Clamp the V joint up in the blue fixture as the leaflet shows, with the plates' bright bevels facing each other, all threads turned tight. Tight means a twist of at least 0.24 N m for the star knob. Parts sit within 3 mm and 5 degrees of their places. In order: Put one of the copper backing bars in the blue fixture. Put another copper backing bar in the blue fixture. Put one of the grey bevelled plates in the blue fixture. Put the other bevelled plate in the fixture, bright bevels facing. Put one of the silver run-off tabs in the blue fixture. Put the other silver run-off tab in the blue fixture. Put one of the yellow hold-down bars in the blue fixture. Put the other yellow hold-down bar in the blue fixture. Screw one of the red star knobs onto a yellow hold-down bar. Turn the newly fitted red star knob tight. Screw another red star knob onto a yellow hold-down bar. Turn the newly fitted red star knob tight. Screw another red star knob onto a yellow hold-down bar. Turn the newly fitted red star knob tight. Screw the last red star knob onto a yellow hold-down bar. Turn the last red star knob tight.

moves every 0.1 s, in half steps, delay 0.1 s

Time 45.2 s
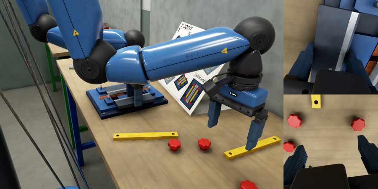C528 R555589357500600500559500419094e477546365 L494611441500600500456500590058e414546451

L482496535
L485496530
L490498519
L494498508
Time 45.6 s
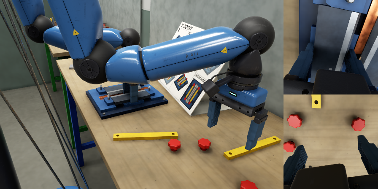C528 R555589357500600500559500419094e477546365 L491612448500600500456500590058e411546453

L497498503
hold
hold
L500494500
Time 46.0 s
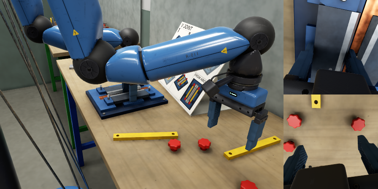C528 R555589357500600500559500419094e477546365 L490612449500600500456500590058e411546453

hold
hold
hold
L500500500500500500510
L500500500500500500507
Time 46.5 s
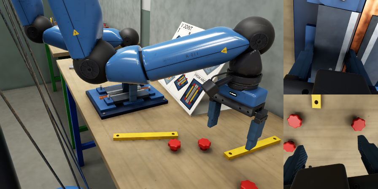C528 R555589357500600500559500419094e477546365 L490612449500600500456500590058e411546453

hold
hold
hold
hold
